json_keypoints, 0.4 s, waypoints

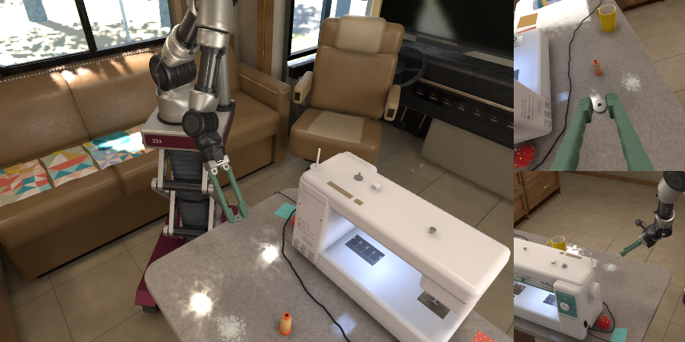R 507 287 240, 52 43 -74, 64 -77 0, 19. Camera 1116 394 869, -78 -7 -62, -10 99 1
{"arm": {"points": [444.6, 235.6, 328.6, 494.3, 302.6, 240.1, 519.3, 272.4, 240.0]}}

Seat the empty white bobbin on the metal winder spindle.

{"arm": {"points": [425.5, 359.7, 431.7, 462.4, 427.3, 338.5, 485.0, 408.0, 338.2]}}
